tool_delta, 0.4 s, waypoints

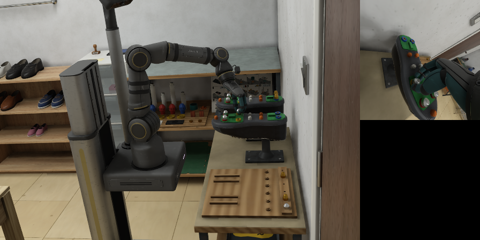R 161 600 1508, -1 100 0, 44 1 -90, 16, tips 12 25 104, 20 54 105, 5 53 105. Base. Camera 790, -4 38 92, 99 11 0

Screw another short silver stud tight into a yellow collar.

R499500498499500390504t501499500i500502500m500503500 B500500500
